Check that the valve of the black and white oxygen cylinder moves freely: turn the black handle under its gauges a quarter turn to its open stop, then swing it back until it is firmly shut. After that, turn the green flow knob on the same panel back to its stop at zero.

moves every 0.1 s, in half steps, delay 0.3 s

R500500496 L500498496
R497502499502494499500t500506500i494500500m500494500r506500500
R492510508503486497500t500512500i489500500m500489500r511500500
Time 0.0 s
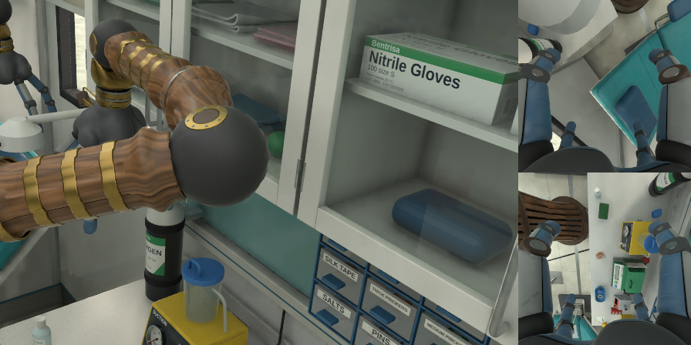C523 R442619493493599508600507496196t500390679i609500679m500609679r391500679e495555395 L351633611510600501438507422196t500610679i610500679m500390679r390500679e245580581

R488516514503478492500i489500500m500489500r511500500
R484522520507470491500t500509500i489500500m500489500r511500500
R484524524509466490500t500506500i489500500m500489500r511500500
R486524523506466489500t500505500i489500500m500489500r511500500
R486524523506466489500t500505500i489500500m500489500r511500500e500510537
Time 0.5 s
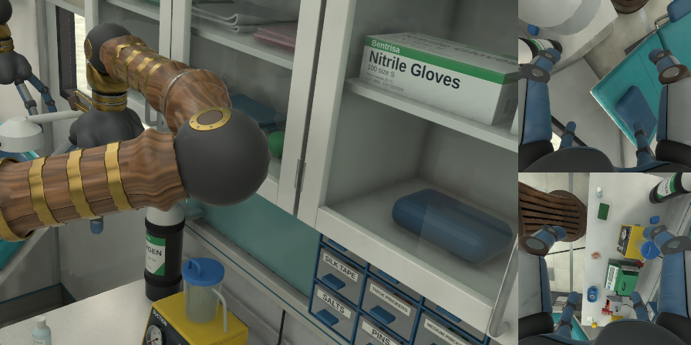C523 R440622496496600509599503509177t500402679i598500679m500598679r402500679e495556398 L351633611510600501438507422196t500610679i610500679m500390679r390500679e246580581

R487524525508466488500t500507500i489500500m500489500r511500500
R489522524508466488500t500508500i489500500m500489500r511500500
R489520524508466488500t500508500i489500500m500489500r511500500
R489522526508466488500t500508500i489500500m500489500r511500500
R490522528508468488500t500509500i489500500m500489500r511500500e497508529
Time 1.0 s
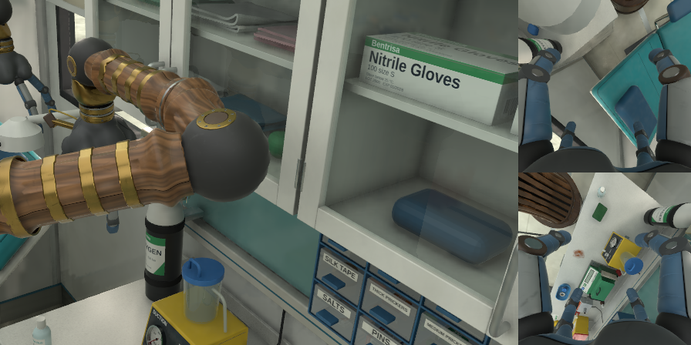C523 R437629504503599515590491542151t500412679i582500679m500582679r418500679e496560408 L351633611510600500438507422196t500610679i610500679m500390679r390500679e246580581

R490522528508468488500t500509500i488500500m500488500r512500500
R491522530509466485500t500509500i488500500m500488500r512500500
R493522529509466485500t500509500i488500500m500488500r512500500
R495522530510468487500t500511500i487500500m500487500r513500500
R496520532510468487500t500512500i487500500m500487500r513500500
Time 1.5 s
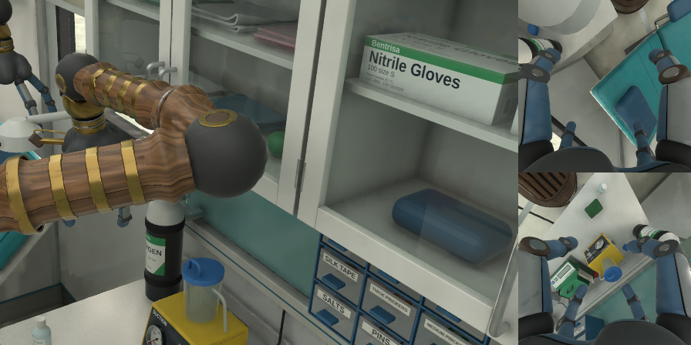C523 R434635513508597523570478568121t500425679i566500679m500566679r434500679e495563416 L351633611510600501438507422196t500610679i610500679m500390679r390500679e246580581

R496520532511468485500t500512500i487500500m500487500r513500500e495510524
R497520534510468483500t500513500i487500500m500487500r513500500e495504524
R498520536510468483500t500513500i488500500m500488500r512500500e496508521
R499520538512470482500t500513499i494500499m500494499r506500499e499512518
R500518537512470482500t500513499i495500499m500495499r505500499e497512519
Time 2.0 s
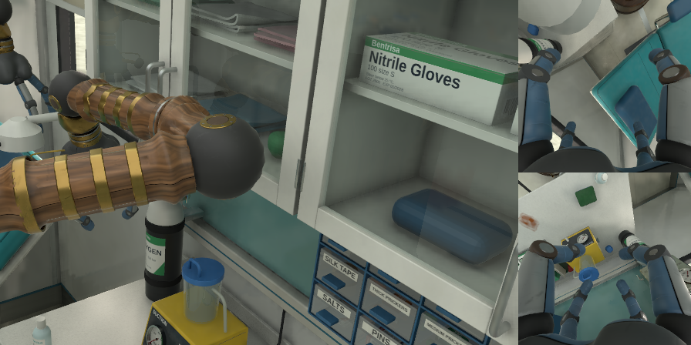C523 R433641523512594533544465583090t500440679i549500679m500549679r451500679e495567423 L351633611510600501438507422196t500610679i610500679m500390679r390500679e246580581

R503516538512472482500t500502499i497500499m500497499r503500499e497512519
R503516538513472479500t500506498i486500496m500486496r514500496e495506519
R501516539512472477500t500502500i499500500m500499500r501500500
R501514539512474477500t500503501
R501514539512474477500t500502501m500506502r494500502
